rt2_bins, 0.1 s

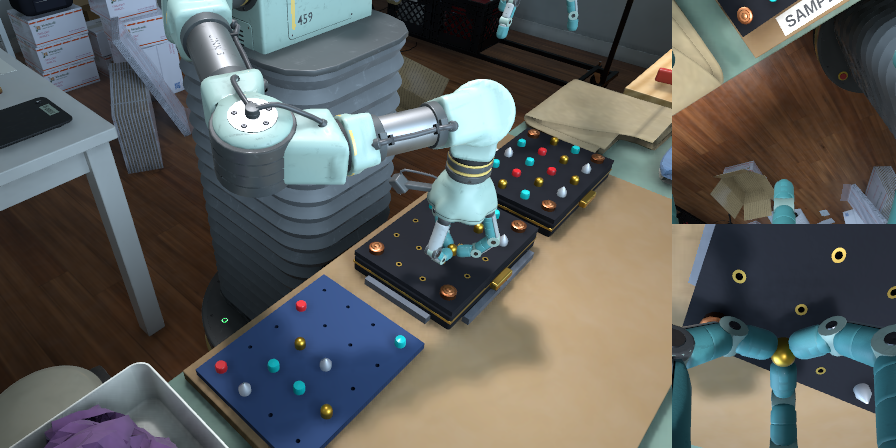R 504 -124 97, -1 0 -100, -1 100 0, 11, tips 0 -14 132, 11 6 132, -12 6 132. L 343 296 304, 0 0 -100, 0 -100 0, 142, tips 0 82 147, 71 -41 147, -71 -41 147. Base. Camera 796 -679 661, -53 55 -64, 72 70 1

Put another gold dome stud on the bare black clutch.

0 132 136 127 128 128 128 255 128 128 128 128 128 128 128 128 128 128 128 128 128 128 128 0 128 128 128 128 128 128 128 128 128 128 128 128
